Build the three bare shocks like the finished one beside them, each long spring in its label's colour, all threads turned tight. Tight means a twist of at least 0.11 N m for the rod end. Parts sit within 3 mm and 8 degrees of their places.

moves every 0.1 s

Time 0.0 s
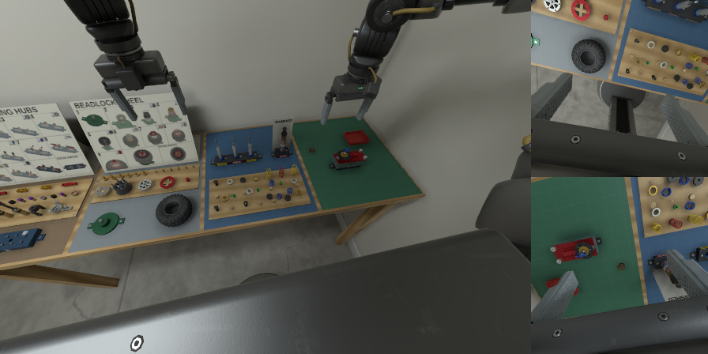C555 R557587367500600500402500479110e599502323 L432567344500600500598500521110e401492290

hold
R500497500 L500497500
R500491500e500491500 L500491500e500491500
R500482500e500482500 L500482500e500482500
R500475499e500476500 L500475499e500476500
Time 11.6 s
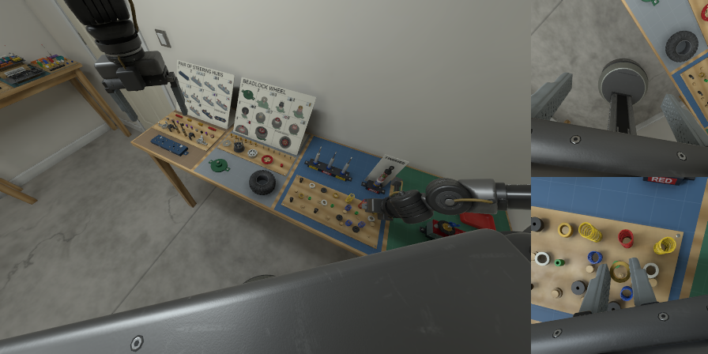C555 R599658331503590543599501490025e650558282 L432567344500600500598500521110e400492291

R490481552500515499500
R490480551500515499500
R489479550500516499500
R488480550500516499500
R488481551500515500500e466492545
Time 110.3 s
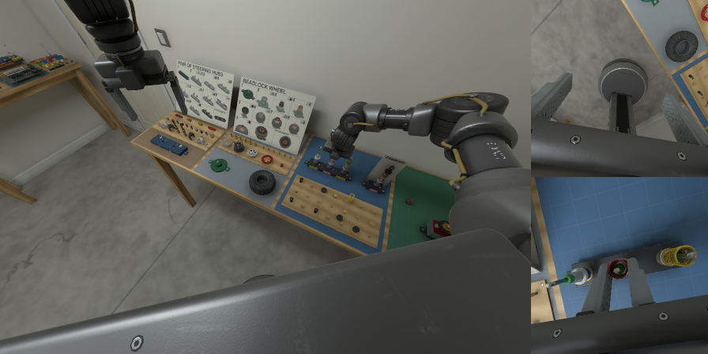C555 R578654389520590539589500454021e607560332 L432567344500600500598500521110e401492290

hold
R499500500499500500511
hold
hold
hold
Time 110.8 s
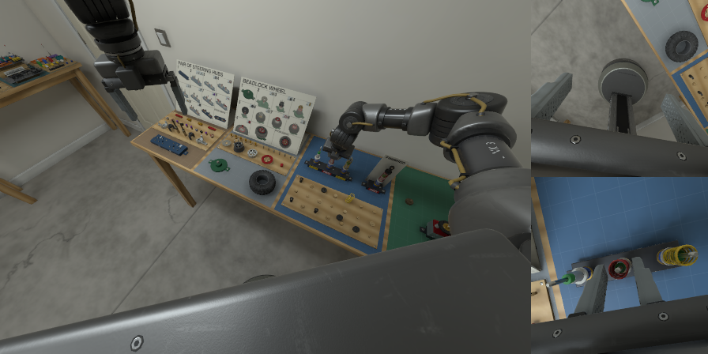C555 R577654389520590538589500454032e607560332 L432567344500600500598500521110e401492290

R500500499
R496497487e503495499
R489494470
R494496456
R507502448
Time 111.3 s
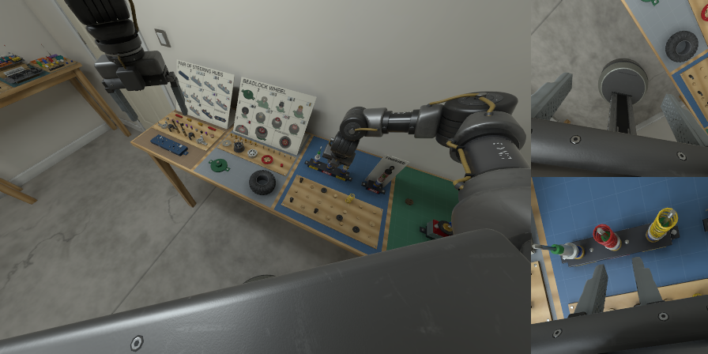C555 R576653376520590539589500454032e610559330 L432567344500600500598500521110e401492290

R520507446500500500500
R526510447
R528510450e532503474
R526510452e529502474
R521508458
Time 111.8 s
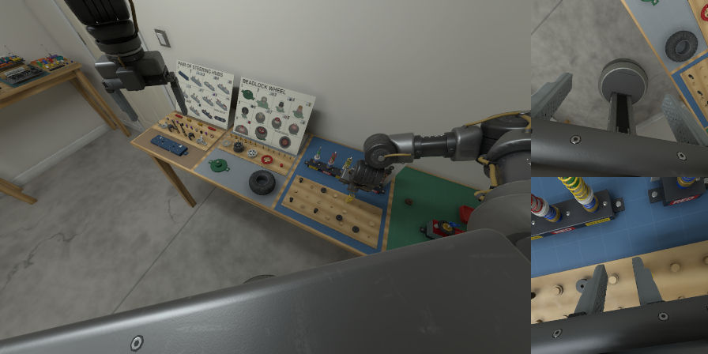C555 R588658350520590539589500454032e625561318 L432567344500600500598500521110e400492291

R516506469
R510504482
R504502493
hold
hold
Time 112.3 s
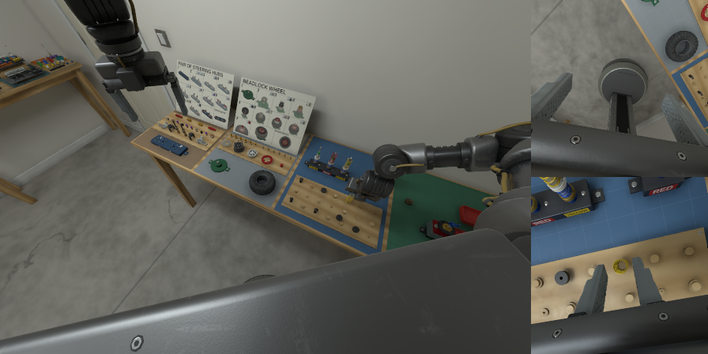C555 R592659344520590539589500454032e631562312 L432567344500600500598500521110e400492291

hold
hold
R499512500
R499525501
R499528500
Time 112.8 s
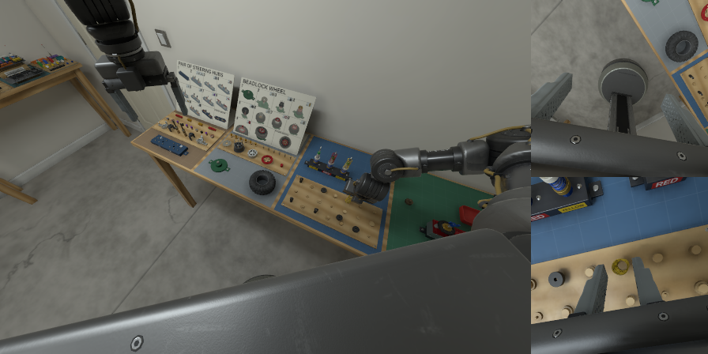C555 R591665344520590538589500454032e630565313 L432567344500600500598500521110e400492291

R500522501
R500512500
hold
hold
hold
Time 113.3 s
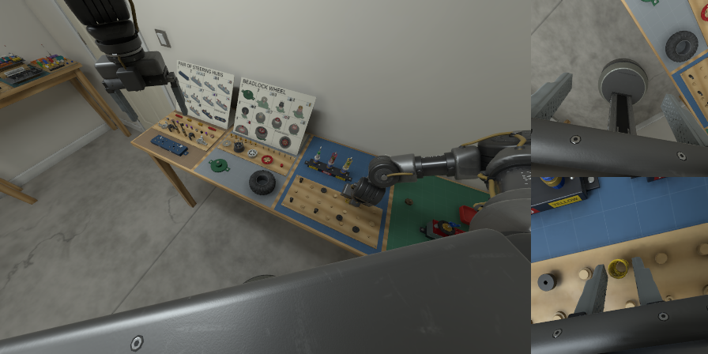C555 R591670344520590539589500454032e629569313 L432567344500600500598500521110e400492291

R499500500500500500483
hold
hold
hold
hold
hold
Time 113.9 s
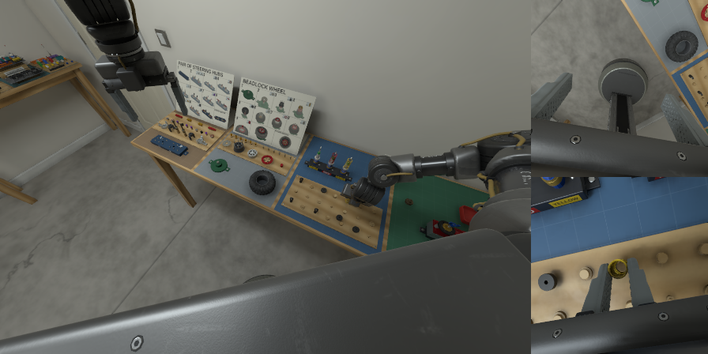C555 R591670344520590539589500454021e629569313 L432567344500600500598500521110e400492291

R500497501
R497483506500500500490
R492469514e494482512
R484463528e485480520
R479467538e477481526
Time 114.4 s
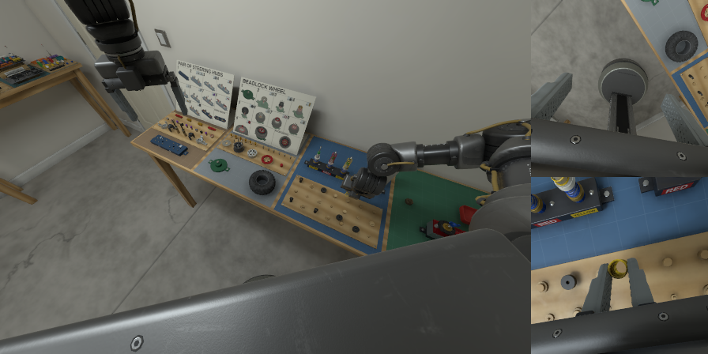C555 R588660350519590539589501454021e627563317 L432567344500600500598500521110e400492291

R476468545
R476469547
R476469546
R476470544
R476470543e470477522
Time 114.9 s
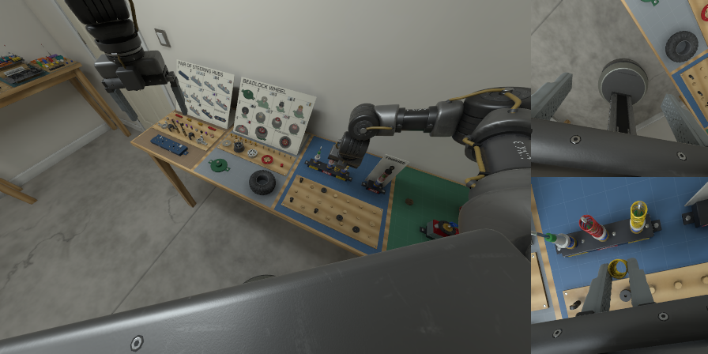C555 R576644373520590538589500454021e613554328 L432567344500600500598500521110e400492290

R476471544e466473520
R476476544e466481519
R477483543e466490517
R482493533
R488499523
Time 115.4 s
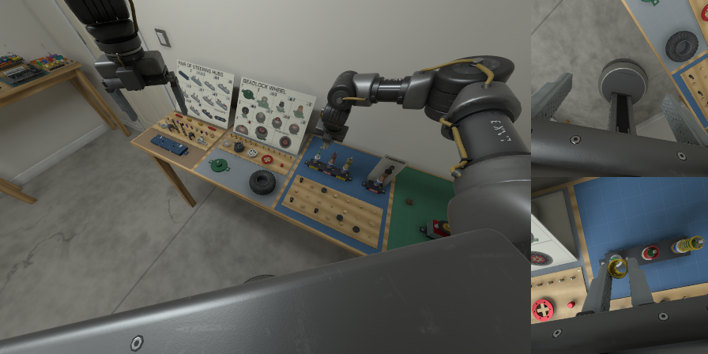C555 R565634393520590538589500454021e596546338 L432567344500600500598500521110e401492291

R495502511
R499500504
R500499500
hold
hold
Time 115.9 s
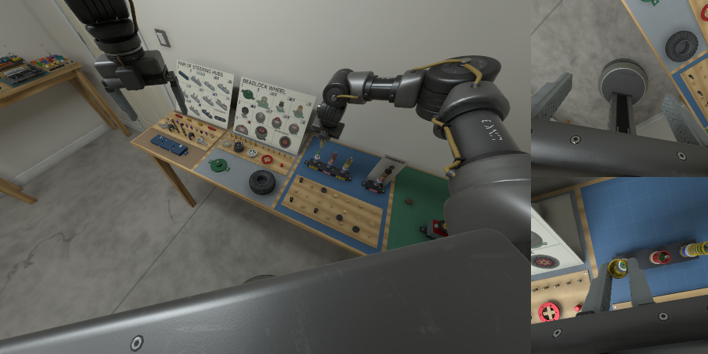C555 R562634397520590539589500454021e593547339 L432567344500600500598500521110e400492291

hold
R499512500
R499524500
R499530500
R500529500
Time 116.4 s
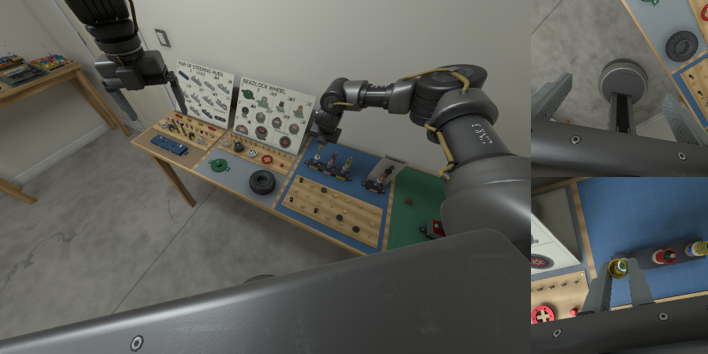C555 R562641397520590538589500454021e592552339 L432567344500600500598500521110e401492291

R500527500
R500523500
R500518499
R500515499
R500508500
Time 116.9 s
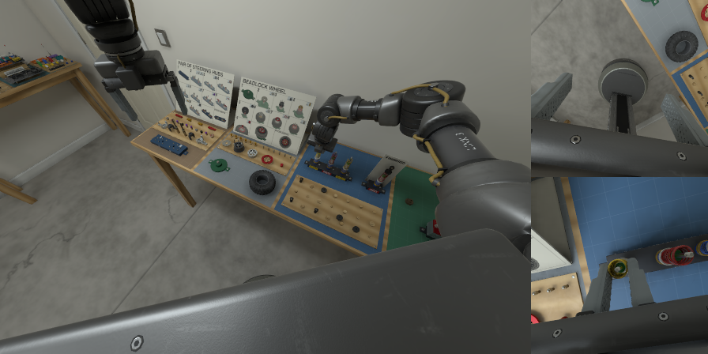C555 R562653397520590539589500454021e590559339 L432567344500600500598500521110e401492291

hold
hold
hold
R500500499500500500515
hold
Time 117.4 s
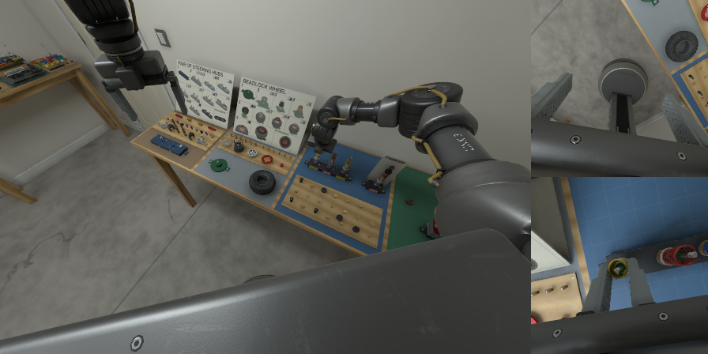C555 R562654397520590539589500454023e590559339 L432567344500600500598500521110e401492291

hold
hold
R497499495
R491496481
R489497467
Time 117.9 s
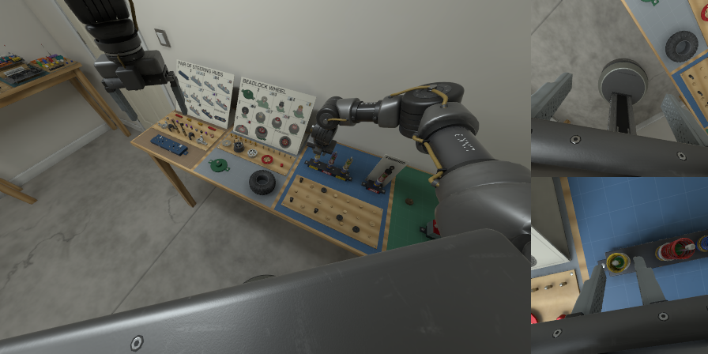C555 R560653394520590539589500454036e591559339 L432567344500600500598500521110e400492290

R494503457e512499496
R503511452e515504494
R511517451e518510491
R514521454e519514490
R514520458e516512491
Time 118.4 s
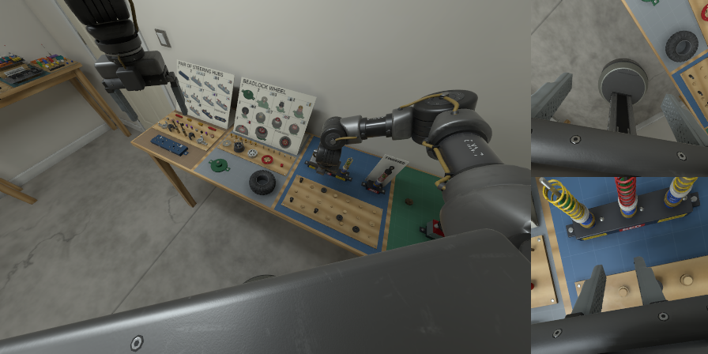C555 R562659371520590539589500454036e599563335 L432567344500600500598500521110e400492291

R513518463
R509514471
R506509480
R503504490
hold
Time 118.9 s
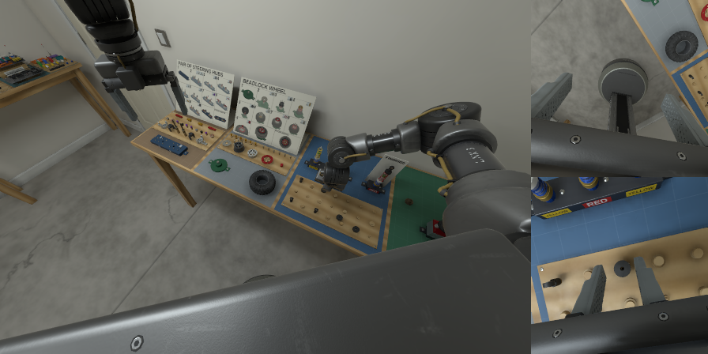C555 R567665358520590539589500454036e604567332 L432567344500600500598500521110e401492291

R500500500
hold
R499505500
R499517501
R499526501
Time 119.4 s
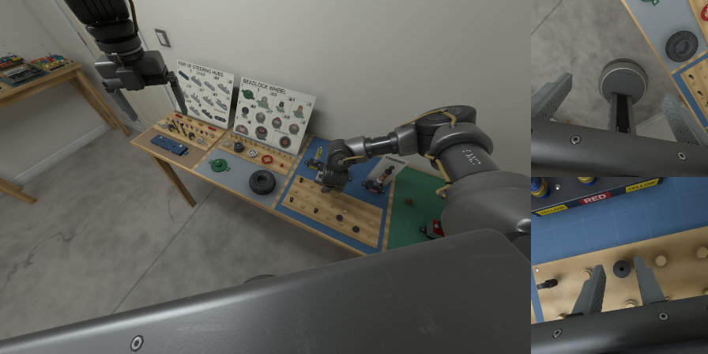C555 R567668358520590539589500454036e603569332 L432567344500600500598500521110e401492291

R500527501
R500520501
hold
R499502499
hold
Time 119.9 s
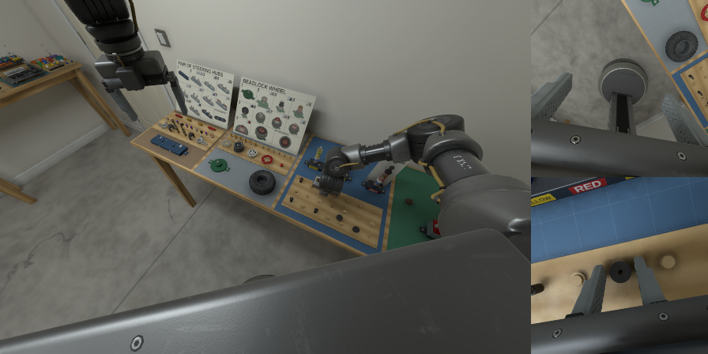C555 R566676358520590539589500454036e602574331 L432567344500600500598500521110e400492291

hold
R501500500500500500483
hold
hold
hold
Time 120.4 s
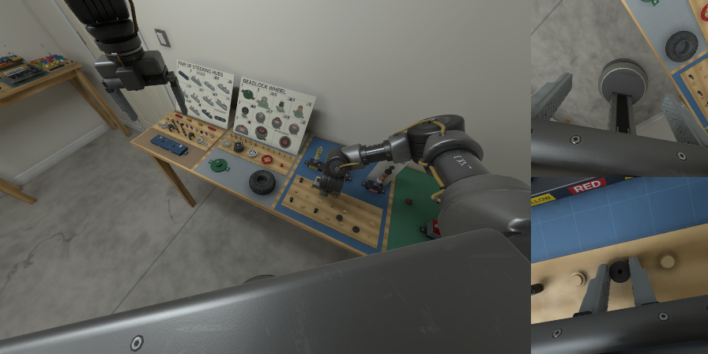C555 R567676358520590539589500454025e602574331 L432567344500600500598500521110e400492291

R500494501
R501479504
R503466510500500500490e507474504
R507461519
R510460527
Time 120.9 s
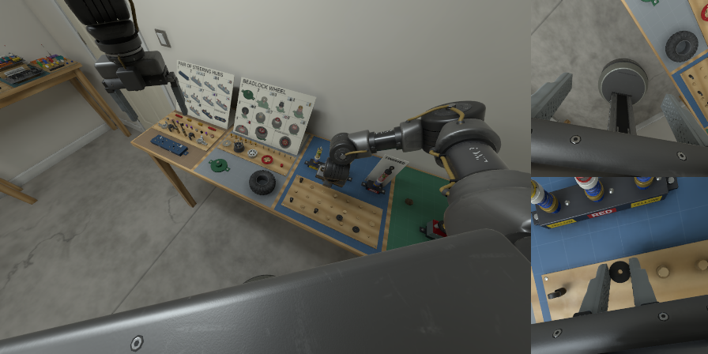C555 R569663364520590539589500454025e605566332 L432567344500600500598500521110e401492291

R512461531
R512460533
R513462532
R512465533
R513474533
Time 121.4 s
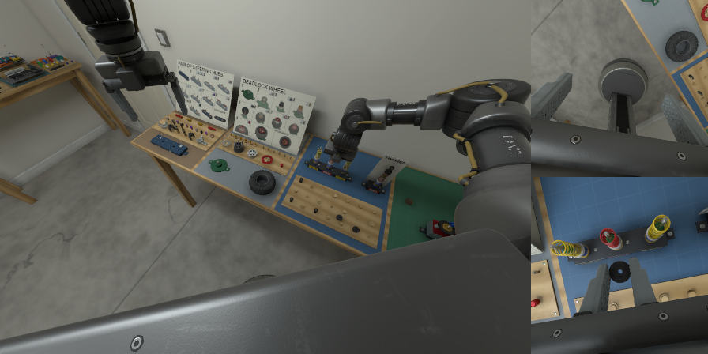C555 R574646379520590538589500454025e609553331 L432567344500600500598500521110e400492291

R512484532
R510495525
R506499518e497497503
R503501509
hold
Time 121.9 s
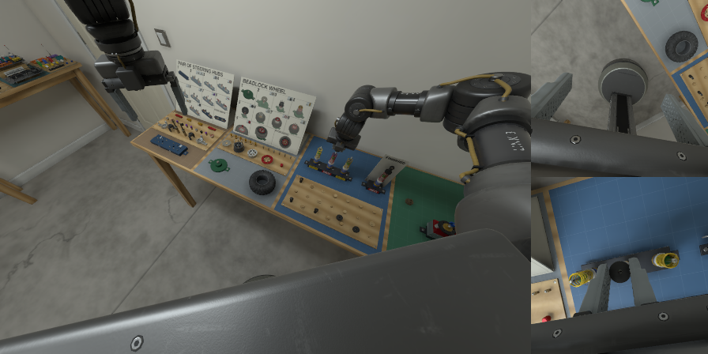C555 R578642390520590538589500454025e608551332 L432567344500600500598500521110e400492290

hold
hold
hold
R499503500
R498507500
